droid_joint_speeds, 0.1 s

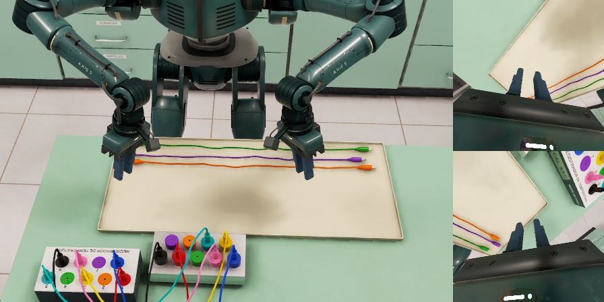R joints 111 25 -117 89 95 -77 0, 534 -152 132, 18 -18 -97, 85 -47 25, 23. L joints 111 43 -115 96 90 -82 -7, 521 263 142, 16 19 -97, -82 -52 -24, 23. Torso joints 342. Base. Camera 1361 128 1114, -68 -3 -74, -5 100 0

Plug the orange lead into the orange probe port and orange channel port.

[-0.03, -0.29, -0.10, 0.13, 0.01, -0.38, -0.09, 0.79, 0.01, 0.08, -0.20, 0.23, -0.17, -0.33, -0.34, 0.80, 0.000, 0.000, 0.000, 0.00]
